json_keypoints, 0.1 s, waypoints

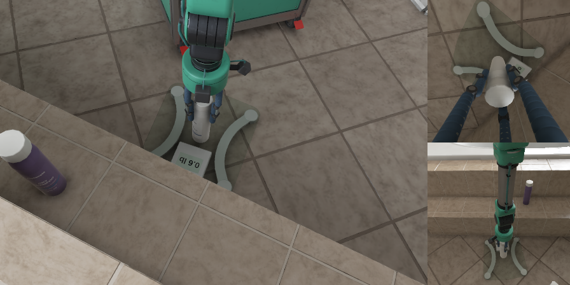R 596 -261 163, 2 -1 -100, 82 58 1, 48. Camera 1017 -437 905, -40 21 -89, 34 94 7
{"arm": {"points": [593.9, -260.2, 282.8, 568.3, -280.6, 162.4, 624.0, -241.2, 163.2]}}

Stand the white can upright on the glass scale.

{"arm": {"points": [594.2, -260.6, 282.8, 554.1, -290.2, 162.2, 637.7, -231.1, 163.4]}}
